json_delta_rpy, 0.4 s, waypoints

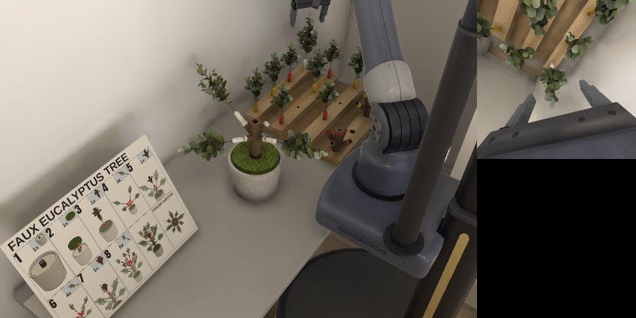R 558 -426 228, 15 -12 -98, 60 80 0, 90. Base. Camera -218 965 1173, 43 -56 -71, -80 -60 -1

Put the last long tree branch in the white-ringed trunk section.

{"arm": {"position": {"x": 8.4, "y": -5.6, "z": -45.7}, "rotation": {"roll": 0.1, "pitch": 0.4, "yaw": -0.4}, "grip": 0.46}, "base": {"forward": 0.1, "left": -0.1, "turn_left": 0.0}}
